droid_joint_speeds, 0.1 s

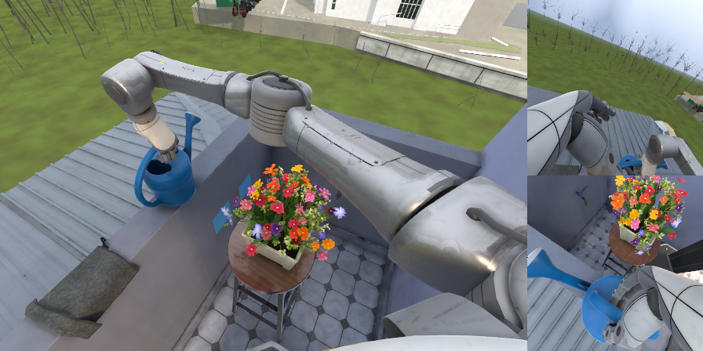R joints 86 8 -64 41 -109 87 4, 733 128 1136, 54 40 -74, -48 -57 -66, 32, tips 15 28 134, 25 75 135, 6 78 135, -11 76 131. L joints -17 122 71 139 -93 81 -30, 417 223 1489, 67 -47 -57, -56 -83 2, 104, tips 9 10 133, 25 -112 135, 7 -113 135, -11 -113 131. Torso joints 900. Head -17 48. Camera 131 -20 1597, 64 -19 -75, -29 -96 0

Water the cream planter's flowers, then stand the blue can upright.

[0.01, -0.10, 0.00, -0.18, -0.01, -0.06, -0.07, 0.74, 0.004, 0.014, -0.002, 0.000, 0.000, 0.000, 0.000, -0.011, -0.003, 0.000, -0.021, 0.000, 0.00, 0.01, 0.00, 0.00, 0.00, 0.00, 0.01, 0.00, 0.000, 0.000, 0.000, 0.000, 0.000, 0.000, 0.000, 0.000, 0.000, 0.000, 0.000, 0.000, 0.000, 0.00, 0.00]
